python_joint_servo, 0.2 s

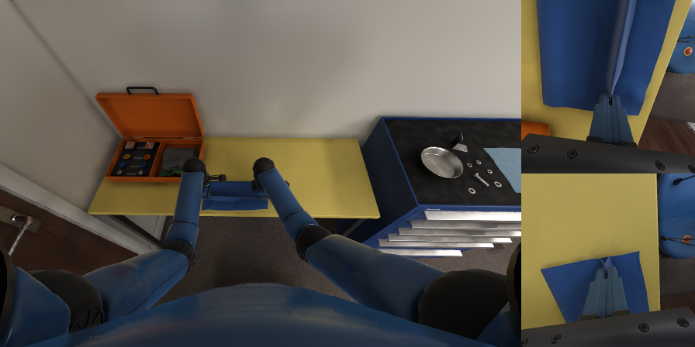R joints -25 24 61 0 -85 -64, 528 -12 31, 0 0 -100, -100 2 0, 3. L joints 2 15 74 0 -89 86, 528 235 31, 0 0 -100, -100 2 0, 2. Torso joints 774. Base. Head 0 57. Camera 100 0 887, 54 0 -84, 0 -100 0
right.servo_j([-0.428, 0.415, 1.060, -0.002, -1.477, -1.123])
right.gripper.move(0.003)
left.servo_j([0.043, 0.266, 1.284, -0.001, -1.549, 1.506])
left.gripper.move(0.002)
torso.move(0.774)
base.move(0.000, 0.000, 0.000)
head.move(0.000, 1.001)

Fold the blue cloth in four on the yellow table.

right.servo_j([-0.425, 0.430, 1.014, -0.002, -1.445, -1.125])
right.gripper.move(0.006)
left.servo_j([0.043, 0.279, 1.245, -0.001, -1.523, 1.507])
left.gripper.move(0.000)
